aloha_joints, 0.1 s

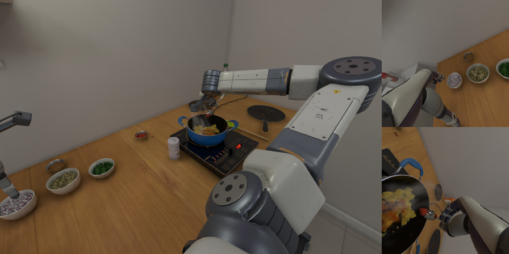R joints 49 124 -56 114 52 -63 31, 296 -725 1036, -30 -61 -74, 87 -49 6, 2, tips 15 39 125, 24 55 125, 6 55 125, -11 43 57, -22 41 52. L joints 84 0 -65 77 43 -99 63, 619 -83 1012, 0 0 -100, -100 0 0, 96, tips 15 12 123, 21 -106 124, 4 -106 125, -13 -107 122, -28 -104 102. Torso joints 611. Base. Head -63 33. Camera 91 -79 1342, 38 -75 -55, -89 -46 0
[1.474, 0.007, -1.133, 1.343, 0.744, -1.719, 1.100, 1.00, 0.015, 0.012, 0.123, 0.021, -0.106, 0.124, 0.004, -0.106, 0.125, -0.013, -0.107, 0.122, -0.028, -0.104, 0.102, 0.851, 2.163, -0.981, 1.984, 0.905, -1.103, 0.534, 0.02, 0.015, 0.039, 0.125, 0.024, 0.055, 0.125, 0.006, 0.055, 0.125, -0.011, 0.043, 0.057, -0.022, 0.041, 0.052, 0.611, 0.000, 0.000, 0.000, -1.098, 0.577]

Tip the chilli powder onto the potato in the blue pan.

[1.474, 0.006, -1.134, 1.342, 0.743, -1.719, 1.100, 1.00, 0.015, 0.012, 0.123, 0.021, -0.106, 0.124, 0.004, -0.106, 0.125, -0.013, -0.107, 0.122, -0.028, -0.104, 0.102, 0.779, 2.135, -0.945, 2.045, 0.758, -1.220, 0.579, 0.00, 0.015, 0.048, 0.122, 0.023, 0.052, 0.124, 0.005, 0.050, 0.123, -0.011, 0.043, 0.057, -0.021, 0.041, 0.052, 0.611, 0.000, 0.000, 0.000, -1.097, 0.577]
